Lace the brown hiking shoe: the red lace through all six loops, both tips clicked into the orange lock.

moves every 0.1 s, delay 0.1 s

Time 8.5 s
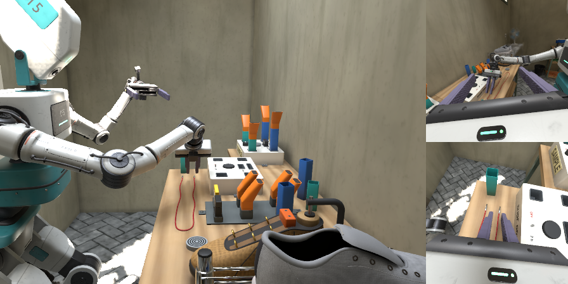C512 R482594547493577564599500511024e439561449 L439524581549515414414493449128e362572622

R501503503
R501504504500502500500
R501504504
R500504504500502500500
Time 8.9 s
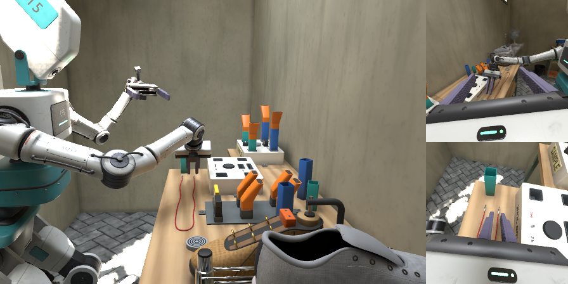C512 R483596548495577564600500508020e439561450 L439524581549515414414493449128e362572622

R501505504500502500496
R501504504
R501504504500501500500
R501504504500502500500
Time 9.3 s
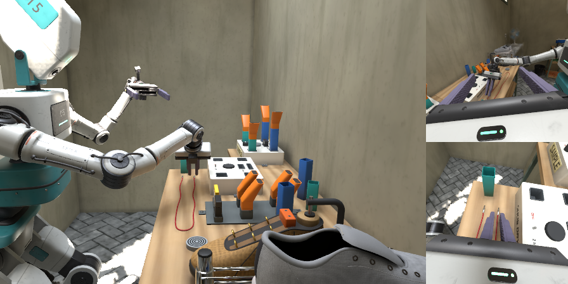C512 R483597550496577564600500506016e438562451 L439524581549515414414493449128e362572622

R501505503
R501505503500501500500
R501504504500502500500
R501504503
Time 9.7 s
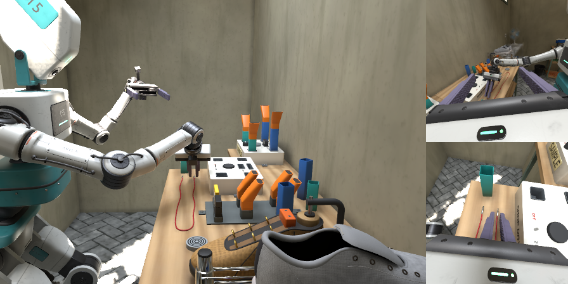C512 R483599552498577564600500503016e438563452 L439524581549515414414493449128e362572622

R500505502
R500506502
R500505502
R500505502
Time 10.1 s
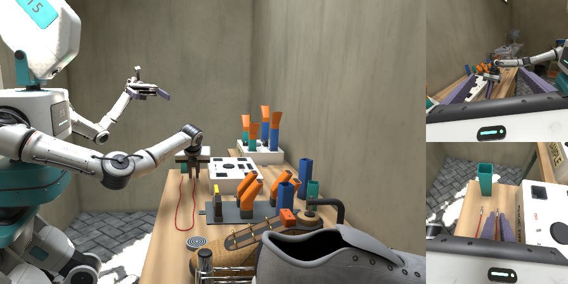C512 R483602553498577564600500503016e437563453 L439524581549515414414493449128e362572622

R501505501
R501506501
R501508502
R500501500
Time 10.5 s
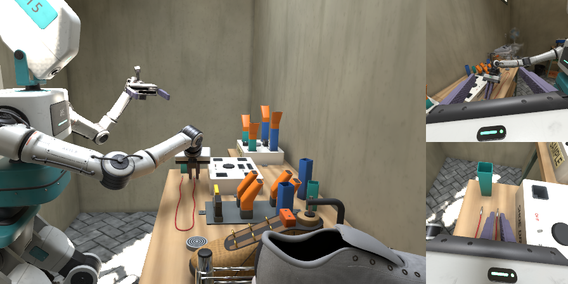C512 R483602553498576564600500503016e437564453 L438524581549515414414494449128e362572622

hold
hold
hold
hold
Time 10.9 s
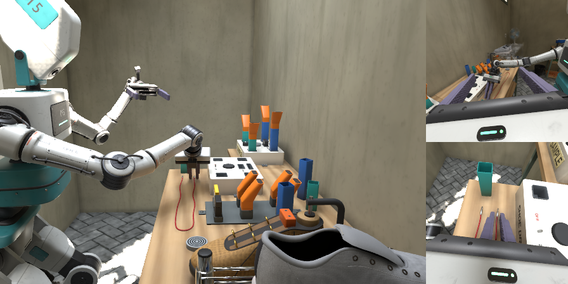C512 R483602553498577564600500503016e437564453 L439524581549515414414493449128e362573622

hold
R500501500500500500484
hold
hold
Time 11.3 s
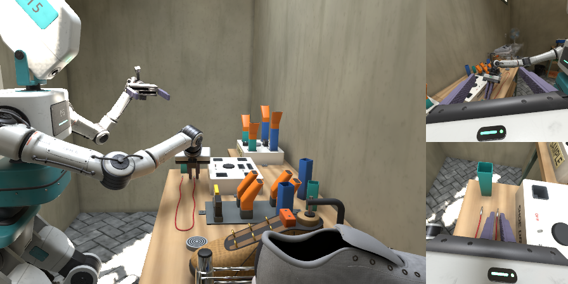C512 R483602553498577564600500503004e437564453 L439524581549515414414493449128e362572622

hold
hold
hold
hold
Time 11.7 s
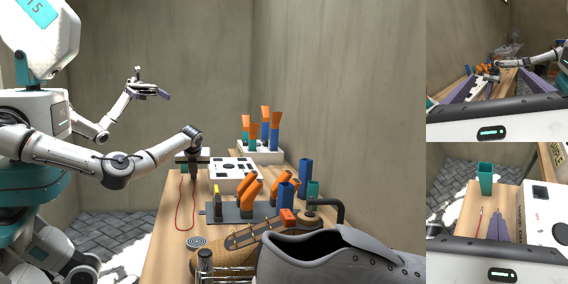C512 R483602553498577564600500503000e437564453 L439524581549515414414493449128e362572622

R501499499
R501490493500502500500
R502479487501505499500
R501474485501505499500
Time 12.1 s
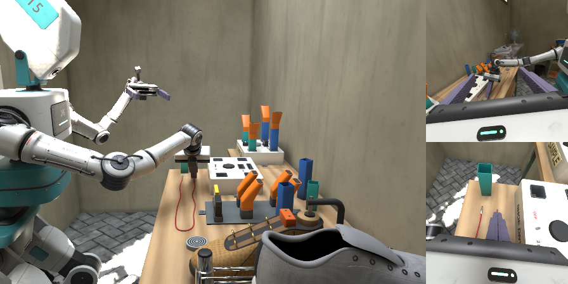C512 R484596549502576565600499498000e438563449 L439524581549515414414493449128e362572622

R501477487500504500500
R501486492
R500495497500501500500
R500499500
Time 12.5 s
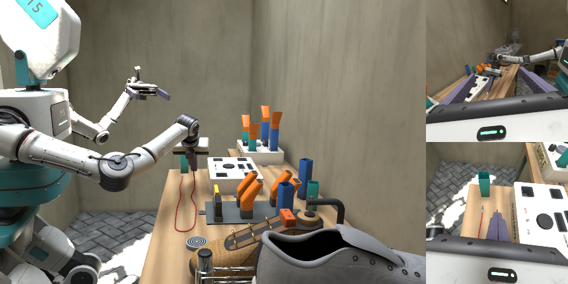C512 R484591546504576565600499495000e439562444 L439524581549515414414493449128e362572622

hold
hold
hold
hold
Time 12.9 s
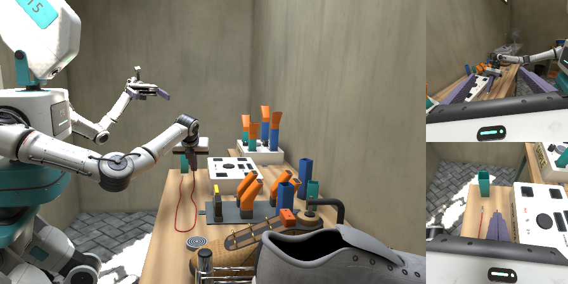C512 R484591546504576565600499495000e439562444 L439524581549515414414493449128e362572622

R498490480501506500500
R496481460501512499500
R495479451501515499500
R496481451501515499500
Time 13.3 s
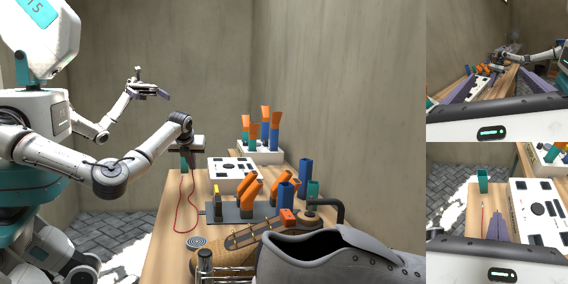C512 R483584532515575564598498480000e438563429 L439524581549515414414493449128e362572622

R497484450501514500500e487506457
R499486448501514500500
R501489448501515499500
R501491447501515499500
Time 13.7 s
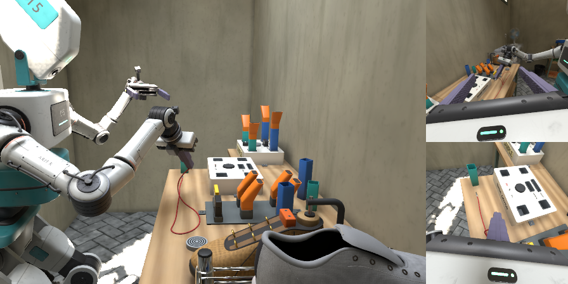C512 R483578510530573561591497459000e432565410 L439524581549515414414493449128e362572622

R501491447501515500500
R502491447501515500500
R502491447501514499500
R502491447501514499500
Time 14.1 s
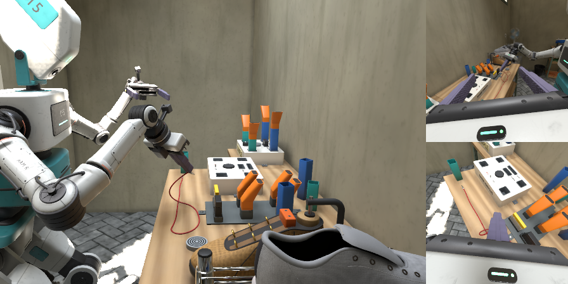C512 R485574486544572554579497439000e423563393 L439524581549515414414493449128e362573622

R503493447501515499500
R505495447501515499500
R508497447501515499500
R510499447501515500500
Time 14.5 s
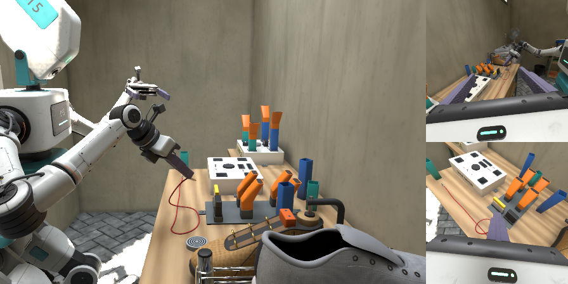C512 R488571462557570544563497422000e410557378 L439524581549515414414493449128e362573622

R511501447500515500500
R511502446500515499500
R512502446501515499500
R512502446501515499500
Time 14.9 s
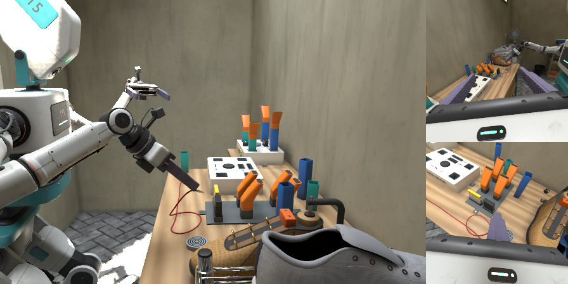C512 R494572435567568529541498409000e397549369 L439524581549515414414493449128e362572622

R511503447501515499500
R510503448501515498500
R509505449501514498500
R508508452501513499500
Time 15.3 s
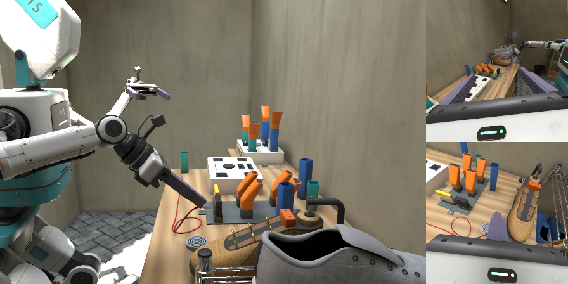C512 R499574413573566515520499402000e387535364 L439524581549515414414493449128e362572622

R507510455501513500500
R506509459500512499500
R503506474500507499500
R500502491500503500500
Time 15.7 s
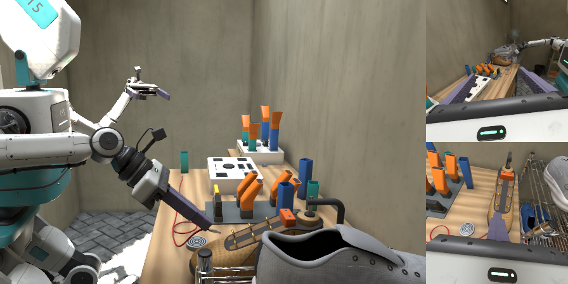C512 R502577399575566505507500400000e383528363 L439524581549515414414493449128e362572622

R500500499
hold
hold
hold
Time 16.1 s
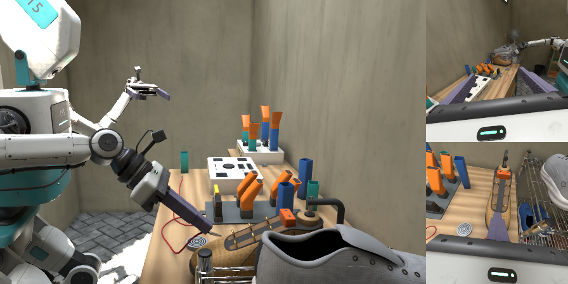C512 R502577399575566504506500400000e384529363 L439524581549515414414493449128e362572622

hold
hold
hold
hold
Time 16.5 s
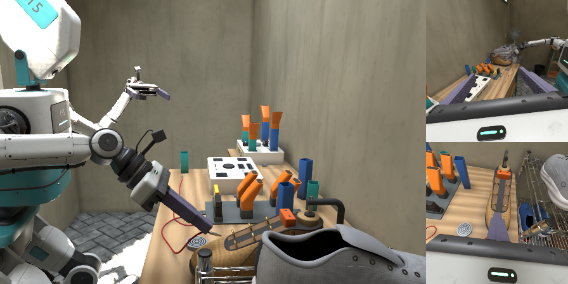C512 R502577399575566504506500400000e384529363 L439524581549515414414493449128e362572622

hold
hold
hold
hold
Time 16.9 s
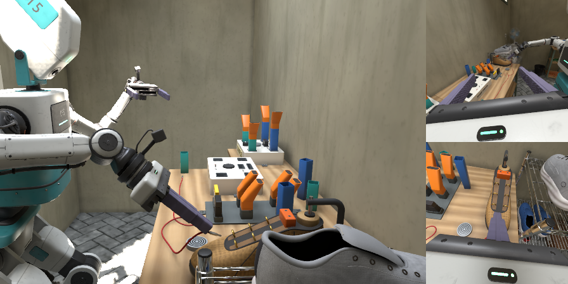C512 R502577399575566504506500400000e384529363 L439524581549515414414493449128e362572622

R506503507
R512506513
R510505509500501500500
R504501504
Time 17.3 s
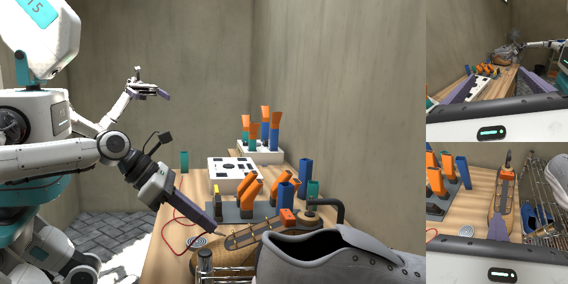C512 R505579402575566504505500400000e388539364 L439524581549515414414493449128e362572622

hold
hold
hold
hold
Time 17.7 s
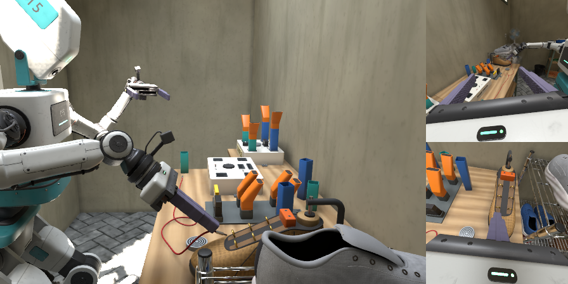C512 R505579403575566504505500400000e389539364 L439524581549515414414493449128e362572622

R502502499500500495500
R503503499500500490500
R503503500500500489500
R504503501500500489500
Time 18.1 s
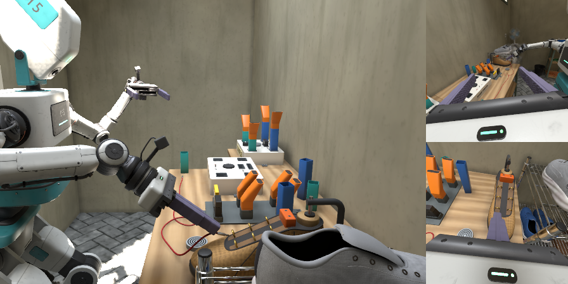C512 R506580402582557504505500400000e386533363 L439524581549515414414493449128e362572622

R506502501501499491500
R508501500501499492500
R510501499500500492500
R510503502500500492500
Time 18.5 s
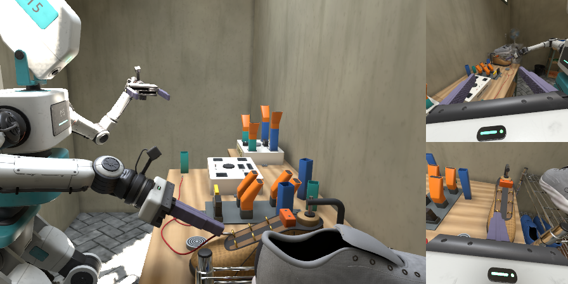C512 R511580403590544505505500400000e386534363 L439524581549515414414493449128e362572622

R508503506500499494500
R505500506500499495500e501516501 Le500500500
R502499499500500496500e495518500
R501501494500501496500e492522500
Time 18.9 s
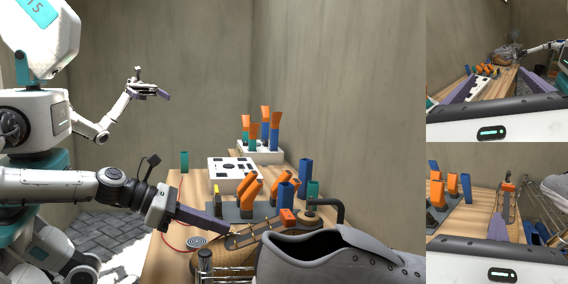C512 R512581404593538506507500400000e386540364 L439524581549515414414493449128e362572622

R502500494500501496500e492529502
R503500498500501496500e494532504
R503500499500501497500e496526504
Re498516503
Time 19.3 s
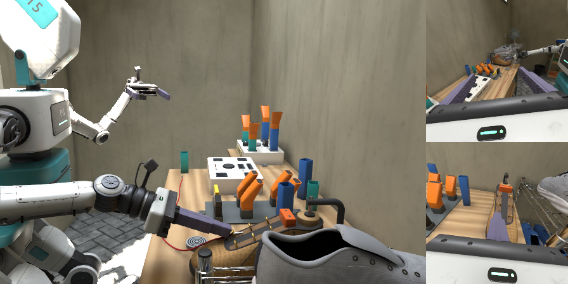C512 R513581403594533505505500400000e383552365 L439524581549515414414493449128e362573622

R501499500500500500510
R500499500500500500509
R500500500
hold
